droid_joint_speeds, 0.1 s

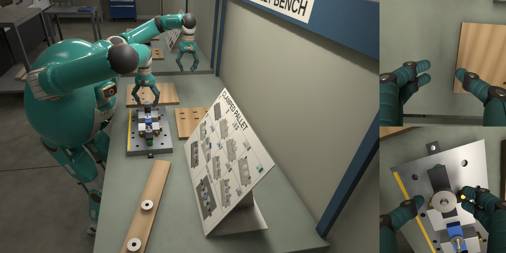R joints 133 31 -86 115 107 -74 97, 303 71 91, 0 1 -100, 97 23 0, 54, tips 0 -36 145, 12 35 147, -12 36 146. L joints 92 96 -48 113 -71 102 -109, 418 345 176, -1 0 -100, -90 -44 1, 36, tips 0 28 146, 12 -26 146, -12 -26 147. Torso joints 416. Base. Camera 769 -869 663, -21 80 -56, 96 28 3

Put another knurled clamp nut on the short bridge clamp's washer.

[0.01, 0.36, 0.13, 0.11, 0.16, -0.17, -0.25, 0.57, 0.000, 0.000, 0.000, 0.000, 0.000, 0.000, 0.000, 0.000, 0.000, 0.01, -0.02, 0.00, -0.01, -0.01, 0.01, 0.01, 0.71, 0.000, 0.000, 0.000, 0.000, 0.000, 0.000, 0.000, 0.000, 0.000, 0.000, 0.000, 0.000, 0.00]
